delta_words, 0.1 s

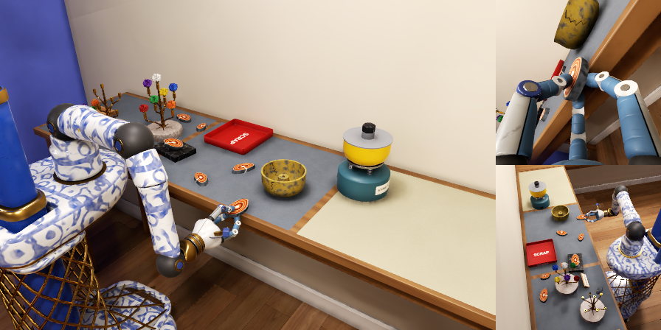R -75 779 1063, 59 0 81, 0 100 0, 19, tips 0 -17 147, 15 9 147, -15 9 147. Base. Camera 1631, -2 50 87, 100 3 0

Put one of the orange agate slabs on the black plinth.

R right 0 tipaway 0 close 19t500511493i487493492m512493492 B500500500
